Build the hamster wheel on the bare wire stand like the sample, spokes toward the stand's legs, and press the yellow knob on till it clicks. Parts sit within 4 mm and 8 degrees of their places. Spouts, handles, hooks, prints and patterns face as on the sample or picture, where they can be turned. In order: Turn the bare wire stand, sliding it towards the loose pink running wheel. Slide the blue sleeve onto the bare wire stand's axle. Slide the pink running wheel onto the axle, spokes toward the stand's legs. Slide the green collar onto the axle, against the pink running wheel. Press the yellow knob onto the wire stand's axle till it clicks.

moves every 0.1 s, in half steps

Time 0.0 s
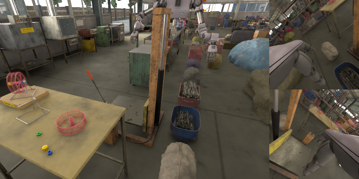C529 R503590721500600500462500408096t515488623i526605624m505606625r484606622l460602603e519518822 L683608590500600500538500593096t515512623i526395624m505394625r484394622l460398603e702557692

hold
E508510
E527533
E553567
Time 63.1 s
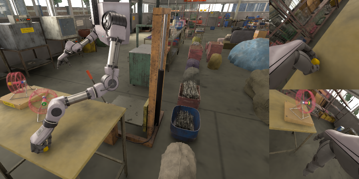C529 R325621579500600500411500455071t515488623i526604624m505544574r489540567l473538560e403550646 L385654369501600500572500569019t515470624i522436626m505435625r489460561l473462556e463596439

Lr500500497l500500498
hold
Lr500499497l500499498
hold
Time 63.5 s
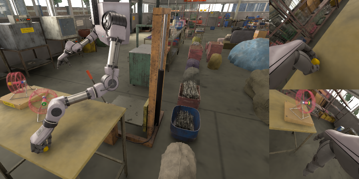C529 R325621579500600500411500455071t515488623i526604624m505544574r489540567l473538560e403550646 L385654369501600500572500569019t515470624i522436626m505435625r488459558l473462553e463596439

hold
Lr500499499l500499498
hold
R500502487495500497500t500503501i499493501 L500490500
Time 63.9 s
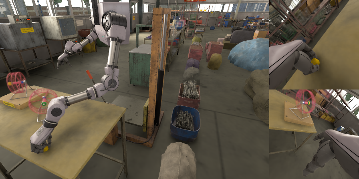C529 R325621579500600500411500455071t515488623i526604624m505544574r489540567l473538560e403550646 L385654369501600500572500569019t515470624i522436626m505435625r488458556l472461551e463596439

R501504449483502489500t500506501i499490501 L500468500
R501508413473502482500t500509501i499488501 L499450502505500503500
R501508395469502482500t500510500i499490500 L493448514516500508500
R502508398469502482500t500510500i499490500 L487458529524500514500t501490497i500506498r500499499l500499500
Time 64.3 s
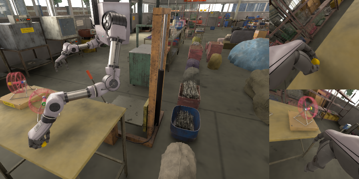C529 R326623563511598482410502456054t515498624i524590626m505544574r489540567l473538560e409574631 L385645371498600505572498569019t515470624i522436626m505435625r488458556l472460551e466595437

R502508403468500479500t500510500i499490500 L486476538529500517500t501489497m500505498
R502508403468500479500t500510500i499489500 L486486538534500517500t502488497i499507498m500506498
R500508402469502482500t500511500i500495500 L481486537536502518500
R502510403469502482500t500510500i500495500 L483488538533502519500
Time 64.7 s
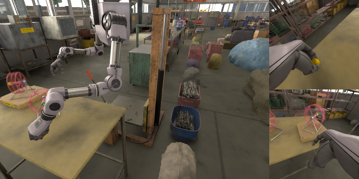C529 R327624540525588459410505456036t515510624i523578626m505544574r489540567l473538560e408591609 L380640380485595528573491568019t515470624i522437625m505436625r488457555l472460551e470594433

R501512404470502480500t500506500i499493499m500500499r500500499 L485490539533500519500
R501512404470502480500t500497500i500499500m500500499 L485490539535500520500
R501510400469504482500t500498500i500501500m500500501 L483488538535500520500
R502510403469504482500t500502500m500500501 L483488538533500519500
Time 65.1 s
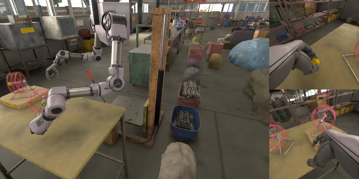C529 R328626517536571439411508456032t515513624i523576625m505544574r489540566l473538560e407598589 L376637389472582551575486565019t515470624i522437625m505436625r488457555l472460551e473593431

R502512403470502480500t501514499i499487498m500500499r500501499l500500499 L482490540533500519500
R502512403470502480500t500501500i500499500m500500499r500501500l500500501 L482492540533500519500
R504512403469502482500t499499500i500503500r500500501l500500501 L483490538533500519500
R505514402469502482500t499496500m500500501 L484492541536500518500
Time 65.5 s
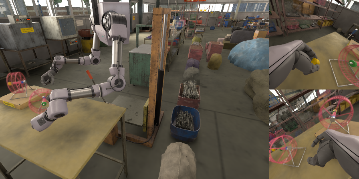C529 R329628495544549425411510455025t515518624i523573625m505544574r489540566l473538560e405600572 L372634399462562569577481560018t515470624i522437625m505436625r488457555l472460551e475593430

R504514399470502480500 L482492540536500518500
R501512400470502480500l500500499 L481492537533500519500
R503512401469504482500 L482492540533500519500
R507516407469504482500 L481492542533500519500t500488496
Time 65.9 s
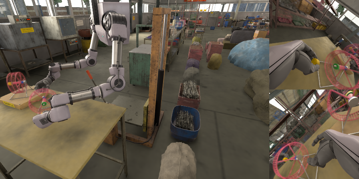C529 R330630472548522415412512453027t515517624i523575625m505544574r489540566l473538559e400598557 L368632409455536582581477555018t515470624i522437625m505436625r488457555l472460551e474593431

R513522421470502480500 L481492542533500519500
R515520440475502483500 L480496544533500519500t500492498i500505499m500504499
R510512471487502491500 L478506543531502518500t501491498
R504506493 L483514538528502516500m500505498
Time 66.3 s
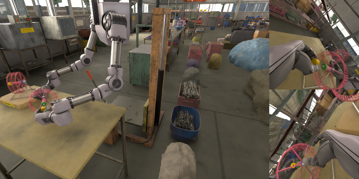C529 R333632458549500413413514452027t515517624i523575625m505544574r489540566l473538559e394594548 L363630418452509587584476548019t514470624i522436626m505435625r488457555l472460551e470594434

R499502502500500500500 L488510523516500508500t501492498m500504498
L496504507505500503500t501490497i500506498m500505498
hold
Lt502490497
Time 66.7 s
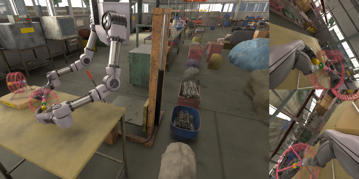C529 R333633458549500413413514452027t515517624i523575625m505544574r489540566l473538559e394594548 L362631421452500588585476546018t514470624i522437625m505436625r488457555l472460551e467595434

Lt502492499i500504499m500504499
hold
Lt501492498
Li500505499
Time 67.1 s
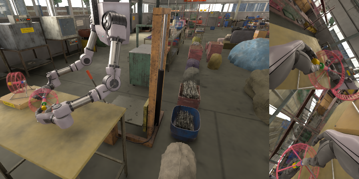C529 R333633459549500413413514452027t515517624i523575625m505544574r489540566l473538559e394594548 L362631421452500588585476546019t515470624i522436625m505436625r488457555l472460551e467595434

hold
hold
hold
hold
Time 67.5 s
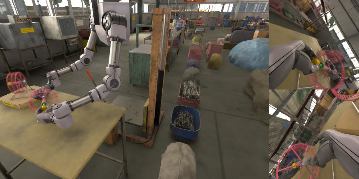C529 R333633459549500413413514452027t515517624i523575625m505544574r489540566l473538559e394594548 L362631421452500588585476546019t515470624i522436626m505436625r488457555l472460551e467595434

hold
hold
hold
R502500496 L490500515500498500500
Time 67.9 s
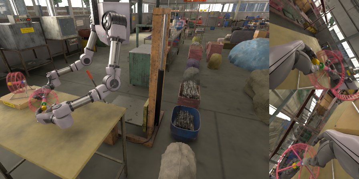C529 R333633459549500413413514452027t515517624i523575625m505544574r489540566l473538559e394594548 L362631421452500588585476546019t515470624i522436626m505436625r488457555l472460551e467595434

R505502491 L484500528
R505502491 L483500529
R505500491 L488500519
R505498491 L491500513
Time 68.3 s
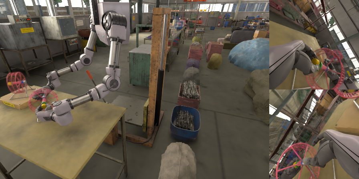C529 R333633457549500413413514452027t515517624i523575625m505544574r489540566l473538559e394594547 L359631427452500587585476547019t515470624i522436626m505436625r488457555l472460551e466596439

R504500493 L494500512
R503502495 L495500511
R502500496 L495500509
hold
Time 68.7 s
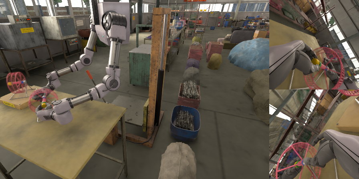C529 R334633455549500413413514452027t515517624i523575625m505544574r489540566l473538559e394594546 L357631429451500587585476547019t515470624i522436626m505436625r488457555l472460551e466597440

L499500502
hold
hold
hold
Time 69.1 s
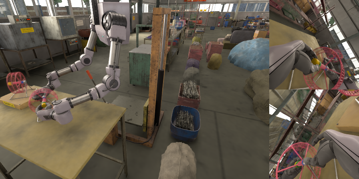C529 R334633455549500413413514452027t515517624i523575625m505544574r489540566l473538559e394594546 L357631429452500587585476547019t515470624i522436626m505436625r488457555l472460551e465597441

hold
R499500502
hold
hold
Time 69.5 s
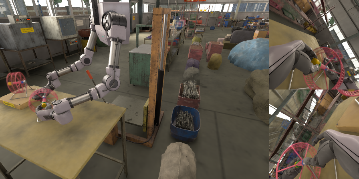C529 R334633456549500413413514452027t515517624i523575625m505544574r489540566l473538559e394594547 L357631429452500587585476547019t515470624i522436626m505436625r488457555l472460551e465597441

hold
hold
hold
hold
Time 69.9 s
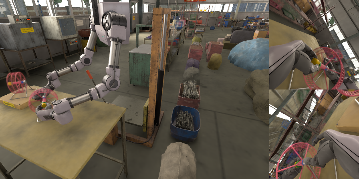C529 R334633456549500413413514452027t515517624i523575625m505544574r489540566l473538559e394594547 L357631429452500587585476547019t515470624i522436626m505436625r488457555l472460551e465597441

R504500497 L498500504t500495499i500503499m500503499
R504498496 L497500505t500499500i500501500m500501500
R504498496 L497500505t500501500i500499500m500499500
R503498495
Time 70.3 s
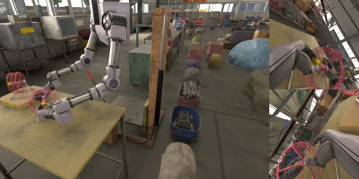C529 R335633455549500413413514452027t515517624i523575625m505544574r489540566l473538559e395594546 L357631430451500587585476547021t515471624i522436626m505435625r488457555l472460551e465597441

Li500499500m500499500
R501500498 Lt500501500i500498500m500499500
Lt500504500i500496500m500496500
L503502495t500508500i501492500m500493500r500502504l500501503
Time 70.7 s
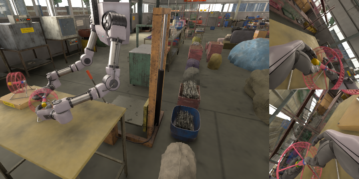C529 R335633454549500413413514452027t515517624i523575625m505544574r489540566l473538559e395594546 L357631430452500587585476547025t515473624i522433626m505433625r488457555l472460551e465597441

L510502480t500510500i501490500m500490500r500503506l501502505
R501498498 L513502466m500493500r500502508l501502506
L490508462l500501505
L467516468r500500504
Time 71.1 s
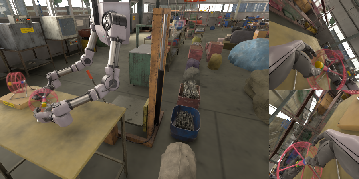C529 R335632454549500413413514452027t515517624i523575625m505544574r489540566l473538559e396594546 L358633424451500587585476547044t515482624i523424626m505424625r489460563l473462557e463595437

L470510485l500500502
R501500498 L486504502
R509504491 L496504512r500500501
R512508486 L492502516
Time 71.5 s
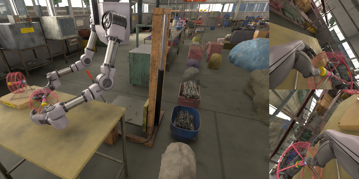C529 R335633454549500413413514452027t516518624i523575625m505544574r489540566l473538559e396594545 L353634423452500587585476547044t516482624i523423626m505423625r489460566l473462559e457593435

R514508476 L487500521
R520508470t497500501 L486502527
R522506466 L484502532
R525506463t494501501 L481502537t498499501
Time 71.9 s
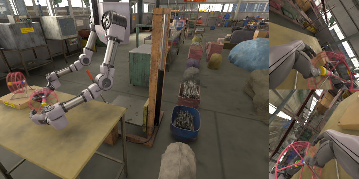C529 R335634453550500413414514450028t520517624i523575625m505544574r489540566l473538559e393592545 L353634423453500588586476546045t516483623i523423626m505423625r489460566l473462559e456593435

R526506462t493501501 L481502537500496500500
R524504465500506500500t491501501 L482502536t498498502
R502500501500500500500t490499502i500502501 L502502501500500500500t498499502
Rt490500501 Lt498499502
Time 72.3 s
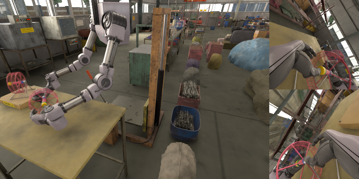C529 R336633454553498415416515448028t514517625i523576625m505544574r489540566l473538559e391591545 L354634423456499590587476543044t515482625i523423626m505423625r489460566l473462559e454592433

Rt497499500i500501500 L496502503
Rt503500500 Lt501500500
Rt504500500
Rt504500500 Lt500501499
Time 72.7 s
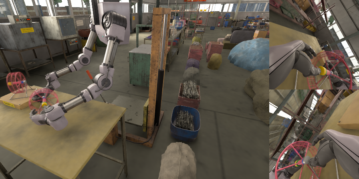C529 R335634454552500414415514449030t512516625i523577626m505544574r489540566l473538559e392592545 L354634423454500589586476544044t515482625i523423626m505423625r489460566l473462559e455592434

R501496503502506501500 L501500498498494499500t500501499
R500492509501510503500t504500500 L504498496498492499500
R520494519 L522494505498492499500
R540498527500504500500t500500499 L538486517500496500500
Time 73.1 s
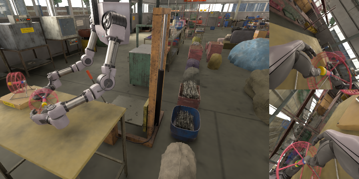C529 R337633455548501412413513453030t516516625i523577626m505544574r489540566l473538559e398595547 L355633423451501587584476548045t515483624i523423626m505423625r489460566l473462559e460594436

R536502523t499500500 L535488520
R518502509
Rt499500500
hold
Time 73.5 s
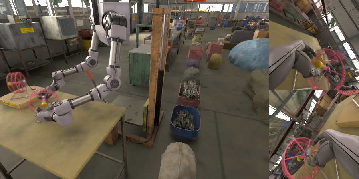C529 R341633458547501412412514454030t515516624i523577626m505544574r489540566l473538559e405598549 L359631425450501587584476549045t515483624i523423626m505423625r489460566l473462559e467596438

hold
hold
hold
R500502500
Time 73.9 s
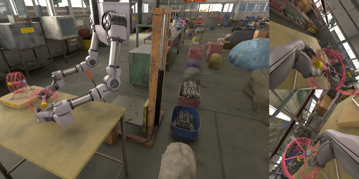C529 R341633458547501412413514453030t515516624i523577626m505544574r489540566l473538559e405598549 L359632425450501587584476548045t515483624i523423626m505423625r489460566l473462559e467596438

hold
hold
hold
R503498490500498500500t500503500i500498500 L497498510t500498501i500504500m500503500
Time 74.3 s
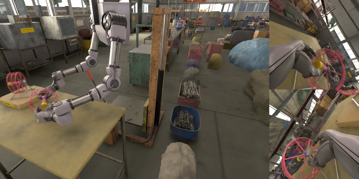C529 R342633458547501412413514453030t515516624i523577626m505544574r489540566l473538559e405598550 L359632425450501587584476548044t515483624i523423626m505423625r489460566l473462559e467596438

R505496480499494497500t500506500i499494500 L493498519t500494501i499507500m500506500
R506496479t500509500i499491500 L491500522t500491500i499510500m500509500
R505498485500498500500t500510500i499490500 L491500518t500489500i499511500m500510500
R506502492t500510500i499490500 L495502511t500490500i499507500m500505500
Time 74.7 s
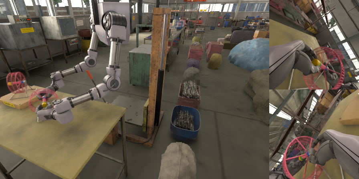C529 R343633454550500413414514451014t515526624i522566626m505544574r489540566l473538559e404597547 L357631430450500587584476548023t515473625i522435626m505434625r489460566l473462559e466597441

Rt500503500i500495500 Lt500496500i500505500m500505500
Rt500503500 Lt501496498i500505498m500503499
Rt501505499i500493498m500500499r500500499 Lt502484495i499510497m500507497r500500498l500500498
Rt502517495i499482494m500500497r500500497l500500498 Lt503473490i499514495m500511495r500500497
Rt503528489i498473487 Lt503470488i499516494m500512494r500500497l500500498
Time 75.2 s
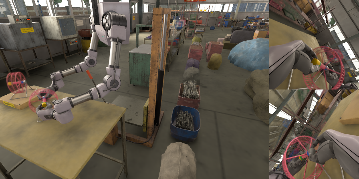C529 R343633454550500413414514451009t515529624i522563626m505544573r489540565l473538559e404597546 L357632430450500587584476548018t515471624i522438625m505437625r489460564l473462558e466597442

R499500502t504528488i498472486m500500497r500500497l500500497 L502500496t503473490i499515495m500511496r500500497l500500498
R497500505t504528489i498472487m500500497r500500497 L503500495t504472489i499516494m500512495r500500497l500500498
Ri498473488m500500497r500500497l500500498 Lt504470488i499517494m500513495r500500497l500500498
Rt505526490i498474488m500500497r500500497l500500498 L503500495t504472489i499516494r500500497l500500498
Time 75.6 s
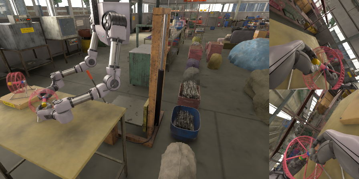C529 R343633454550500413414514451008t514530624i522562625m505544569r489540561l473538556e404597546 L357631430450500587584476548017t514470624i522438625m505437625r489460560l473462555e466597442

Rt504524492i498476490m500500497r500501497l500500498 Lt504473490i499516495m500512495r500499497l500499498
Rt504520493i498479491m500500497r500501497l500501498 Lt503475491i499515495m500511496l500499498
Rt503515496i499485495 Lt502481494i499511497m500508497
R498500504t501505499i500495499m500500501r500499501l500500501 L502500496t501493499i500504499m500503499r500501501l500501500
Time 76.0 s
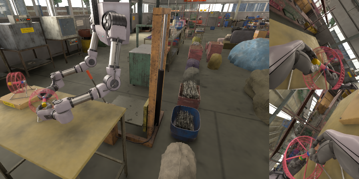C529 R343633454550500413414514451009t514529624i522562626m505544566r488541557l473538553e404597546 L357631430450500587584476548018t514470624i522437626m505437625r488459558l473461553e466597442

R499500502t499500500i500500499m500500502r500499502 L501500498t500501500i500500499m500500499l500501501
R500500500t500500499i500500499 L500500500i500499500m500499500
Rt500500499i500500499 Ll500500501
Rt501500500i500501500 Lt500500499i500499500m500499500
Rt500498500i500503500 Lt500502500i500497500m500497500
